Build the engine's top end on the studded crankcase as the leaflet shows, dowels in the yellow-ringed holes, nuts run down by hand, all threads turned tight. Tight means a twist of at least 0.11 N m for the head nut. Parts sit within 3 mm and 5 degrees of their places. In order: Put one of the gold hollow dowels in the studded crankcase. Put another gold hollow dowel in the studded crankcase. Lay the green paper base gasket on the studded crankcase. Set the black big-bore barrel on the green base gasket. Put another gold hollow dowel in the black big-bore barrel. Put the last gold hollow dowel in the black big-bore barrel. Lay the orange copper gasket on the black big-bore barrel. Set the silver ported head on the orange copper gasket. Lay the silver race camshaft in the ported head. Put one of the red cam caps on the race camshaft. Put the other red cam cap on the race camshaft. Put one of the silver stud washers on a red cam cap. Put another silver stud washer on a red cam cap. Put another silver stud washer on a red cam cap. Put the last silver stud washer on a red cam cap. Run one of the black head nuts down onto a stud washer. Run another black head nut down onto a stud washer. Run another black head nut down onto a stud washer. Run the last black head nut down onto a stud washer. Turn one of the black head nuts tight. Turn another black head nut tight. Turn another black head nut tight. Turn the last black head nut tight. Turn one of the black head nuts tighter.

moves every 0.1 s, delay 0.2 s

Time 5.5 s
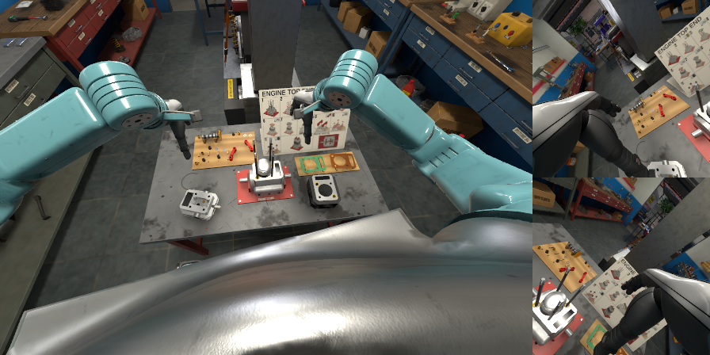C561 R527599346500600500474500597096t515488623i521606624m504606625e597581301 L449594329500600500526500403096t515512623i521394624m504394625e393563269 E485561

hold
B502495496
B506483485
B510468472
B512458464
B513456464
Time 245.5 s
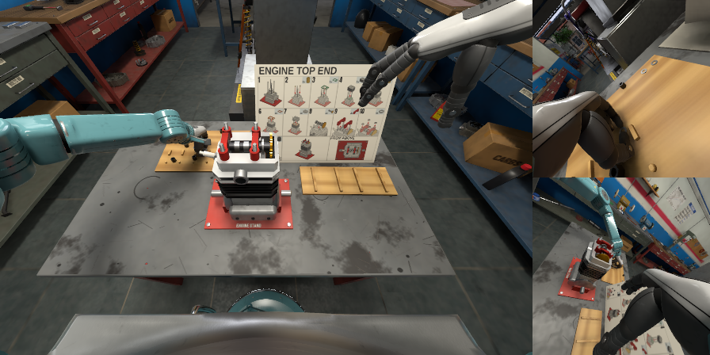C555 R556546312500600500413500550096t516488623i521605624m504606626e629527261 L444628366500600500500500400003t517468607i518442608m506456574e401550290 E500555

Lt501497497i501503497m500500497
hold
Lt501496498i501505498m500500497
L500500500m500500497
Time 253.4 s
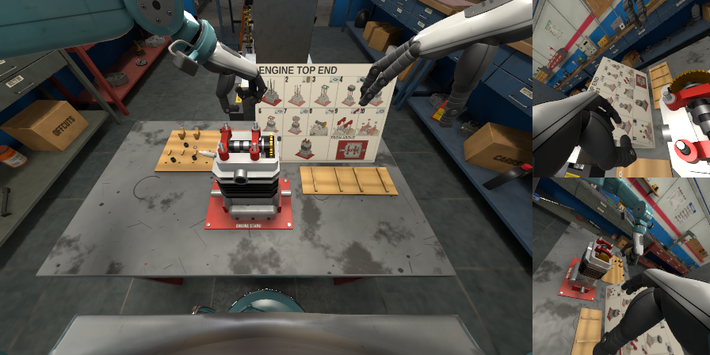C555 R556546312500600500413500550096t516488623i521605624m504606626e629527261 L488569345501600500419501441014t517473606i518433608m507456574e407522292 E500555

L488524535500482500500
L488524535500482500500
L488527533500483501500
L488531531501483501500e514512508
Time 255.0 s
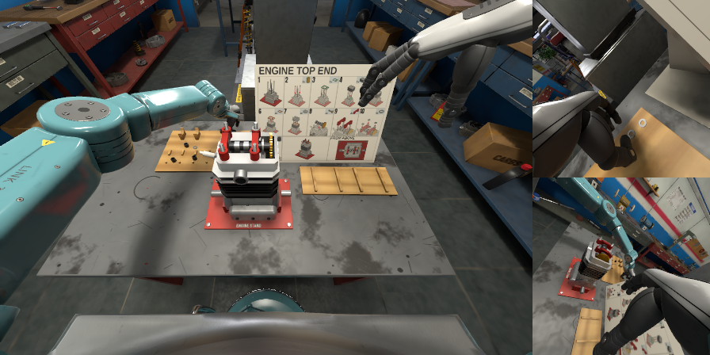C555 R556546312500600500413500550096t516488623i521605624m504606626e629527261 L471622388500600500483500401014t517473606i518433608m507456574e435552302 E500555

hold
L501507501
L501514501499499500500
L501516500
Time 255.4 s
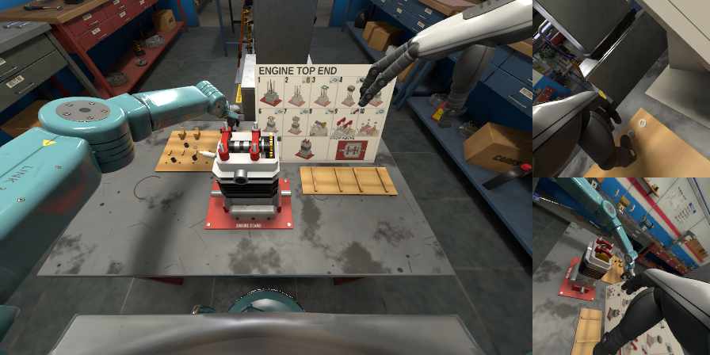C555 R556546312500600500413500550096t516488623i521605624m504606626e629527261 L472623388500600501483501401014t517473606i518433608m507456574e436553302 E500555

L501513500
L500508500
hold
hold
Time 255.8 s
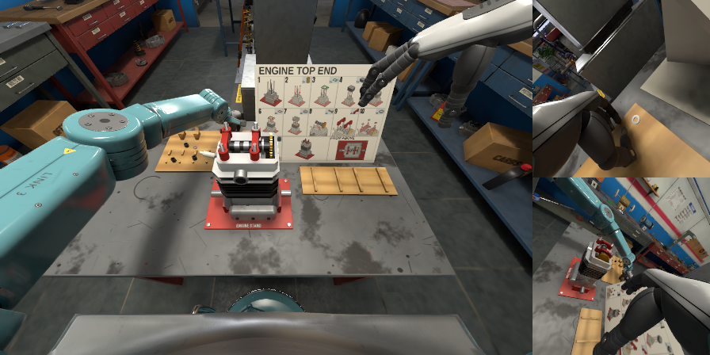C555 R556546312500600500413500550096t516488623i521605624m504606626e629527261 L472628389500600500484500401014t517473606i518433608m507456574e439557302 E500555

Li499499500
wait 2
Lt501495500i501504501
hold
L500501499
L500501499i500504500
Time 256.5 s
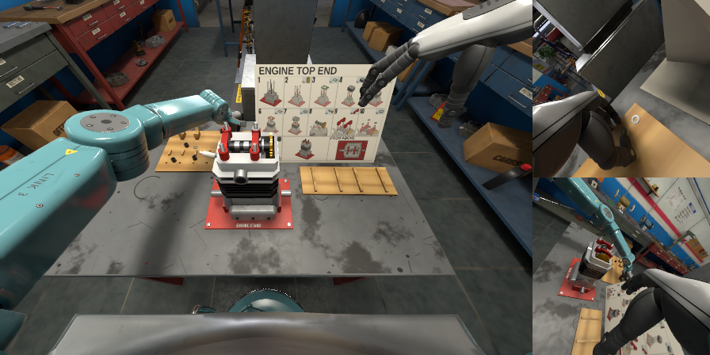C555 R556546312500600500413500550096t516488623i521605624m504606626e629527261 L472628389500600500484500401010t518470606i518435607m507456574e439557302 E500555

Li500505500
Lt500499500
Lt500498500i501504501
Lt500497500i501504501
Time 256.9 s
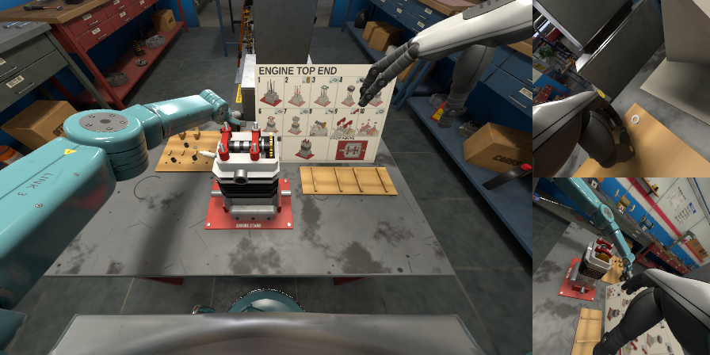C555 R556546312500600500413500550096t516488623i521605624m504606626e629527261 L472628388500600500484500401005t518468606i518440607m507456574e439557302 E500555

Lt500497500i501504501
Lt500500499i500501499
Lt500498498i500503498m500500498
L500501499t500497498m500500497
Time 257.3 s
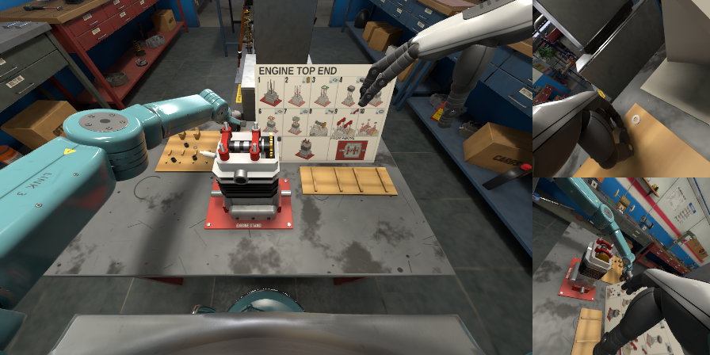C555 R556546312500600500413500550096t516488623i521605624m504606626e629527261 L472628389500600500484500401003t518467607i519442609m507456574e439557302 E500555

Lt500496498
Li500504498m500500497
L500501500m500500497
Lm500500497
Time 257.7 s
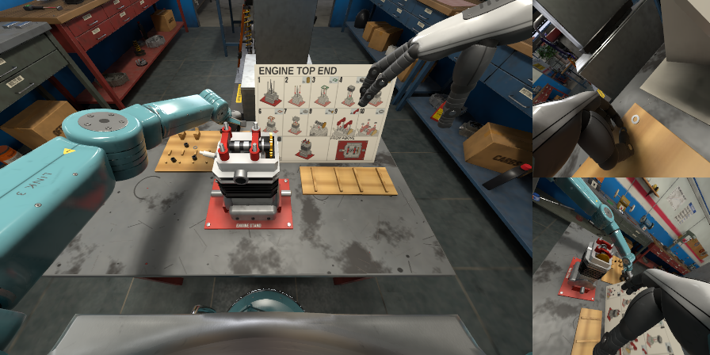C555 R556546312500600500413500550096t516488623i521605624m504606626e629527261 L472628388500600500484500401003t518467607i518442608m507456571e439557302 E500555

Lm500500497
hold
Lm500500497
L500498500
L500495500
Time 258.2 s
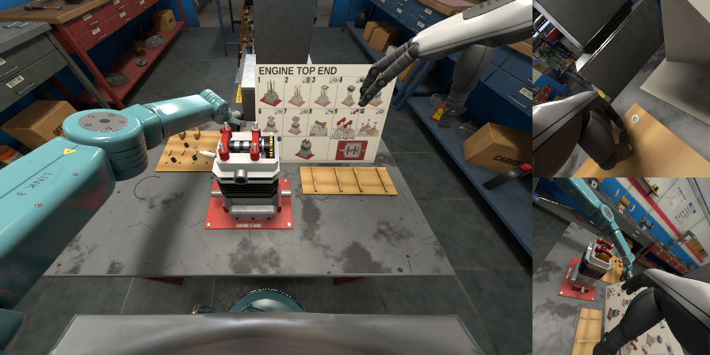C555 R556546312500600500413500550096t516488623i521605624m504606626e629527261 L472628388500600500484500401003t518467607i518442608m507456567e439557302 E500555

L500489498500502500500
L501482492500505500500
L503475483500509500500
L504469473500514500500
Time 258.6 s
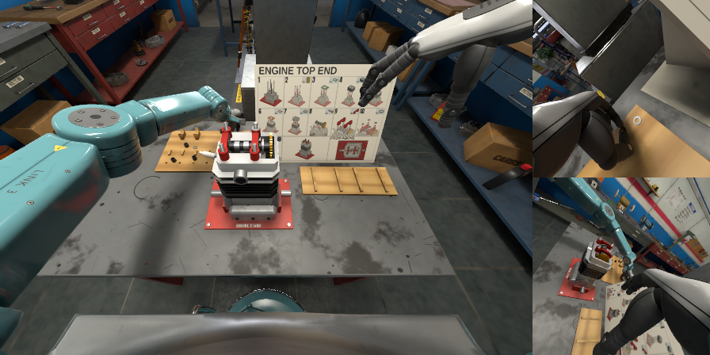C555 R556546312500600500413500550096t516488623i521605624m504606626e629527261 L472623387500600500480500402003t518467607i518441608m507456565e434553302 E500555

L504465467500517500500
L505463465500518500500e464472491
L506463465499518500500e469474489
L506463464499518500500e472479488
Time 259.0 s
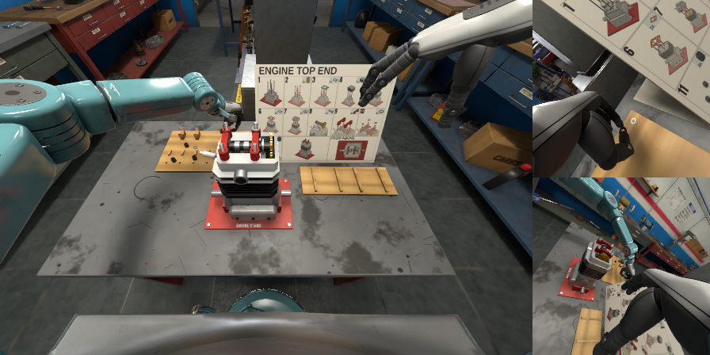C555 R556546312500600500413500550096t516488623i521605624m504606626e629527261 L474611376500600501461501408003t518467607i518442608m507456565e421545300 E500555

L505463464499519499500e474482487
L505463465499519499500e479483488
L506465465499519500500e482485488
L506465465499519500500e485486489
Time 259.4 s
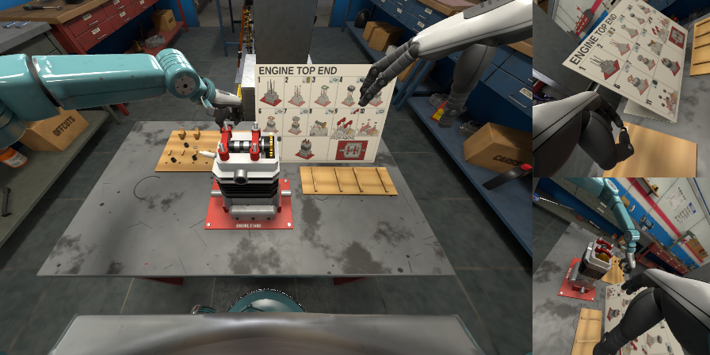C555 R556546312500600500413500550096t516488623i521605624m504606626e629527261 L476593359500600501435501424003t518467607i518442608m507456565e406533294 E500555

L506465465499519500500
L506466465499518500500
L506466465499518500500
L505465465499519500500
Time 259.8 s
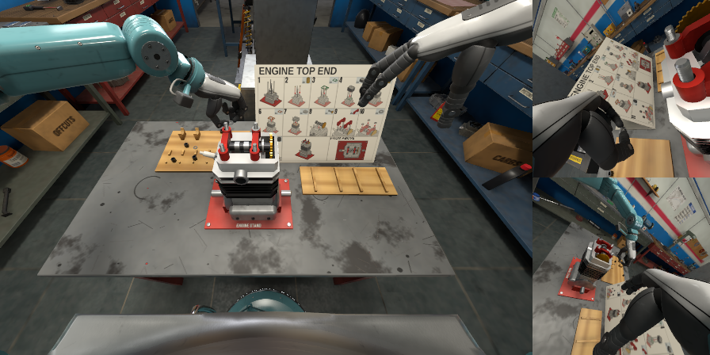C555 R556547312500600500413500550096t516488623i521605624m504606626e629527261 L479578343500600501417501444003t518467607i518442608m507456565e399528289 E500555

L505465465499519500500
L506466466499518500500
L506474469499516500500e498491496
L504485474499514500500e498495497
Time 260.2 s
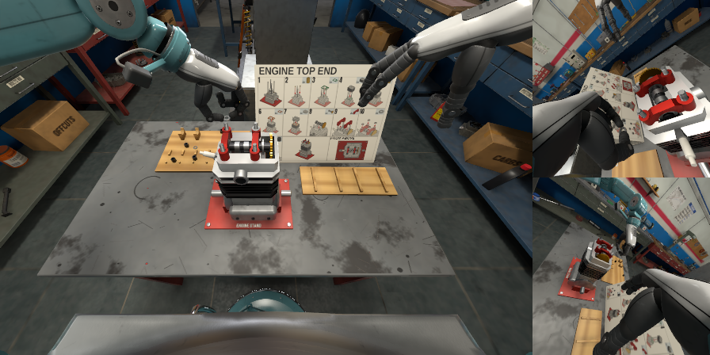C555 R556547312500600500413500550096t516488623i521605624m504606626e629527261 L481565330500600501406500465003t518467607i518442608m507456565e397525286 E500555

L502493483499510500500e498498498
L502498492
hold
hold
